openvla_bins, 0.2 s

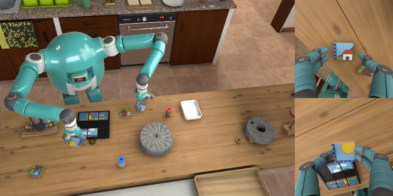R -395 238 1406, -5 64 76, -98 -16 7, 52, tips 0 -34 145, 12 34 147, -12 34 147. L -40 43 1660, -4 64 77, -46 67 -58, 75, tips 0 47 146, 12 -45 147, -12 -45 147. Base. Camera 1338, 4 -64 -76

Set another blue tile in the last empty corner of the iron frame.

143 116 139 125 164 169 74 128 128 128 128 128 128 128 128 128 129 129 129 128 128 128 152 128 128 128 128 128 128 128 128 128 128 128 128
